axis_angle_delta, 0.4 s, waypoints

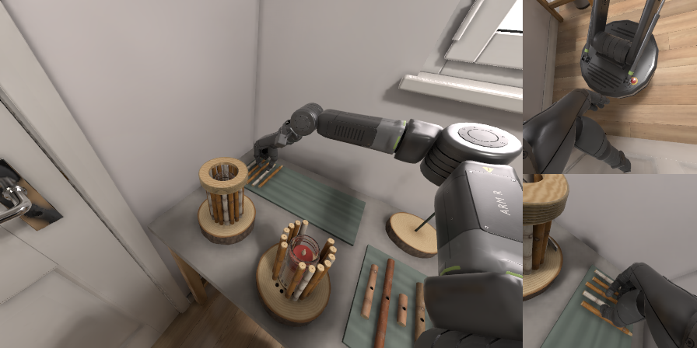R 598 -273 882, 0 0 -100, 85 53 0, 6, tips 15 32 124, 16 62 125, 6 43 74, -10 41 66, -21 39 60. L 220 262 639, 16 45 -88, 38 79 48, 96, tips 15 12 123, 21 -106 124, 4 -106 125, -13 -107 122, -28 -104 102. Base. Head -24 32. Camera 158 -37 1271, 67 -35 -65, -40 -91 7

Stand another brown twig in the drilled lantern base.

right position: 0.5 -0.6 -5.6; rotation: 0.29 -0.91 -0.31 0.2; gripper: 0.6; thumb: 0.0 0.0 0.0; index: 0.0 0.0 0.0; middle: 0.0 0.0 -0.1; little: 0.0 0.0 0.0
left position: 0.0 0.0 0.0
base: 0.0 0.0 0.0
